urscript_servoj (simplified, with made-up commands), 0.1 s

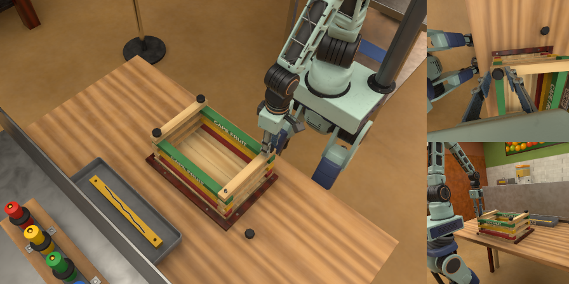R joints -16 6 -17 139 4 35 -103, 329 3 181, 0 1 -100, 99 16 0, 41. Torso joints 402. Base. Camera 940 347 1154, -42 -40 -81, -68 73 -1
servoj([-0.2877, 0.1133, -0.2960, 2.4317, 0.0723, 0.6022, -1.8020])
rq_move(180)
set_torso([0.402])
set_base([0.000, 0.000, 0.0000])

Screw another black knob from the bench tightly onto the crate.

servoj([-0.2287, 0.1132, -0.2346, 2.4290, 0.0589, 0.6063, -2.2774])
rq_move(253)
